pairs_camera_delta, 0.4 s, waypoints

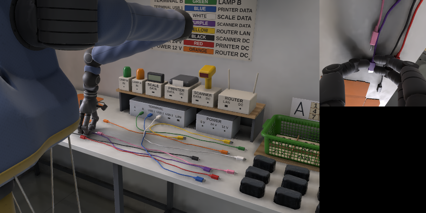R -341 123 1549, -13 94 31, -30 26 -92, 8, tips 0 -18 158, 15 11 159, -15 14 160. Base. Camera 662, 0 -94 -35

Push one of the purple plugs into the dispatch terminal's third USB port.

position x=+20 y=-67 z=-27 rotation rx=-0.1 ry=+4.2 rz=+1.2 grip=-8 thumb thumb_x=+0 thumb_y=+13 thumb_z=-8 index index_x=+0 index_y=-9 index_z=-5 middle middle_x=+0 middle_y=-11 middle_z=-6 | base forward=+0 left=+0 turn_left=+0.0
